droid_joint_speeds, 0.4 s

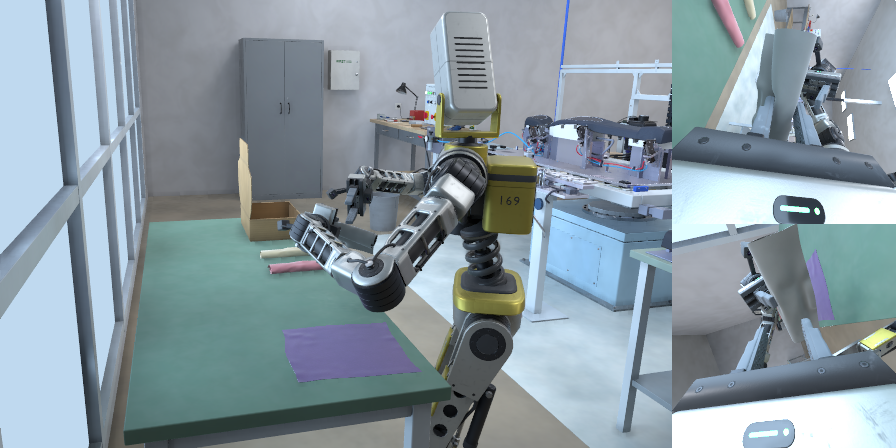R joints 35 60 -44 127 -58 44 -146, 336 -52 223, 0 96 -27, 0 -27 -96, 48. L joints 36 51 -47 115 126 -48 10, 364 34 200, -6 -98 -19, -24 -18 95, 28. Torso joints 454. Base. Camera 27 1472 580, 21 -95 -25, -97 -23 2

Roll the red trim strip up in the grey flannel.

[-0.05, -0.10, 0.00, -0.02, 0.01, -0.06, -0.05, 0.56, -0.35, -0.12, 0.23, -0.12, 0.43, 0.01, -0.25, 0.81, 0.000, 0.000, 0.000, 0.000]
